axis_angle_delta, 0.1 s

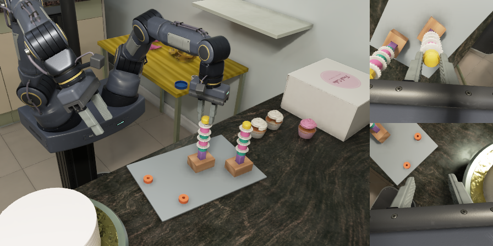R 552 -242 301, 38 29 -88, 61 -79 0, 54. L 608 87 203, 0 0 -100, -95 -31 0, 26. Camera 1161 -596 786, -56 60 -57, 70 71 6

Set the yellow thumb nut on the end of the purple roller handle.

right position: 0.0 0.0 0.0
left position: -0.1 0.0 -0.3; rotation: 0.00 0.00 -1.00 19.5; gripper: 0.0
